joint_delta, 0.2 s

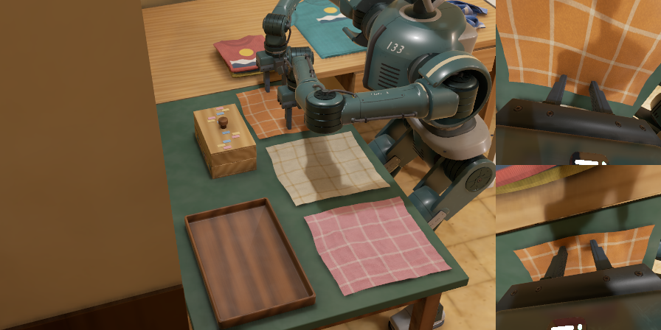R joints 88 82 -95 135 -96 85 -37, 307 -303 17, 0 0 -100, -100 -1 0, 44. L joints 91 -2 -96 101 89 -83 14, 309 -99 17, 1 0 -100, -100 0 -1, 43. Torso joints 262. Base. Camera 834 1271 1062, -20 -75 -63, -96 29 -3

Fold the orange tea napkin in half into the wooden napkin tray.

R496500498499495496500500 L497500497500497502501500 B500500500
